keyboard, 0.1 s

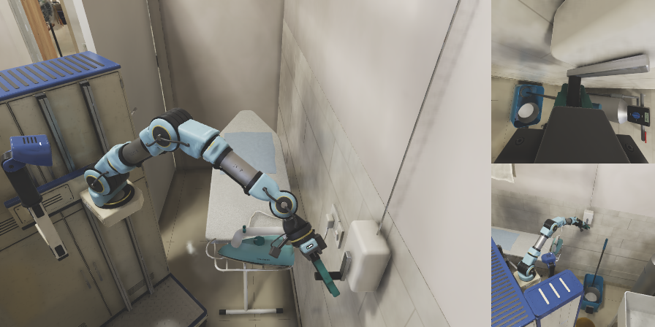R 211 720 452, 49 65 -58, 2 -68 -74, 20. Camera 1846, 0 59 81, 100 1 0

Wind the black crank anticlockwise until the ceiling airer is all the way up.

> z35
